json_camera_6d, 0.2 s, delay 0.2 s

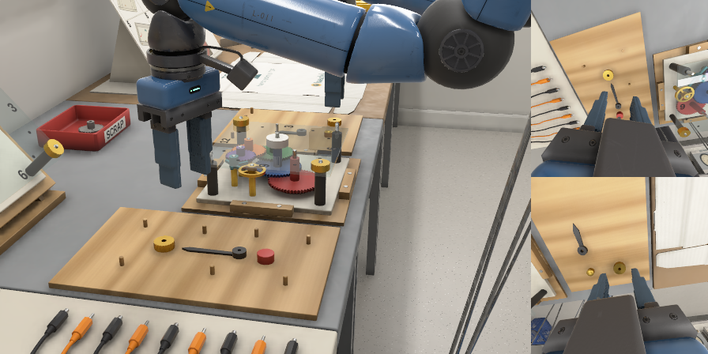R 130 -151 1266, 1 92 40, 23 -39 89, 42. L -100 -9 839, 2 91 41, 62 -33 71, 42. Base. Camera 440, -1 -91 -40
{"right": {"position": [0.130, -0.151, 1.266], "rotation": [-0.974, -0.077, 0.212, 0.225, -0.393, 0.892], "gripper": 0.042}, "left": {"position": [-0.100, -0.009, 0.839], "rotation": [-0.785, -0.238, 0.572, 0.619, -0.328, 0.713], "gripper": 0.042}, "base": [0.000, 0.000, 0.000]}

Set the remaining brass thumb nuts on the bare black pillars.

{"right": {"position": [0.130, -0.142, 1.269], "rotation": [-0.974, -0.078, 0.212, 0.225, -0.398, 0.889], "gripper": 0.042}, "left": {"position": [-0.131, 0.041, 0.842], "rotation": [-0.975, -0.081, 0.208, 0.222, -0.395, 0.891], "gripper": 0.042}, "base": [0.000, 0.000, 0.000]}
